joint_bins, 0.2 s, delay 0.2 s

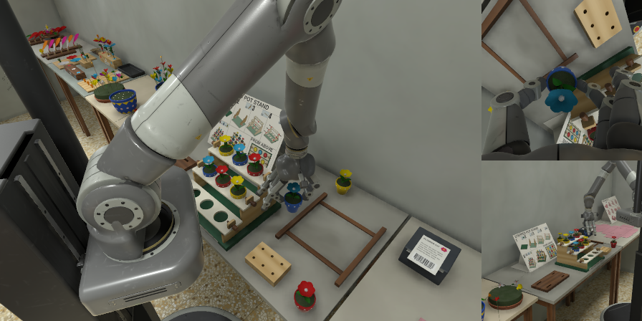R joints 1 44 32 120 -58 34 -109, 464 205 181, 1 1 -100, -98 20 -1, 54, tips 0 -40 176, 30 95 176, 0 37 178, -30 105 172. Torso joints 927. Base. Camera 185 -384 856, 15 76 -63, 97 -25 -6

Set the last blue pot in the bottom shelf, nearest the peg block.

113 114 129 144 133 122 161 65 128 128 128 128 128 128 128 128 128 128 128 128 128 128 128 128
